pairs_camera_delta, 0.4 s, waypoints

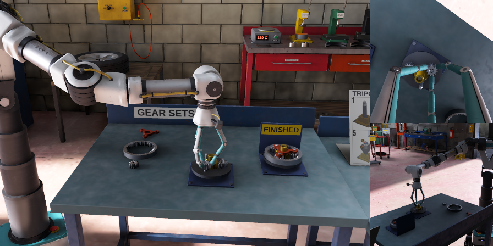R 71 134 1202, 1 92 39, -100 -2 8, 26, tips 0 -19 199, 17 10 199, -17 10 199. Base. Camera 660, -1 -92 -39

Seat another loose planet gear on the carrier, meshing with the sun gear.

position x=+0 y=+10 z=+4 grip=-15 thumb thumb_x=+0 thumb_y=+13 thumb_z=-4 index index_x=-16 index_y=-11 index_z=-6 middle middle_x=+15 middle_y=-10 middle_z=-6
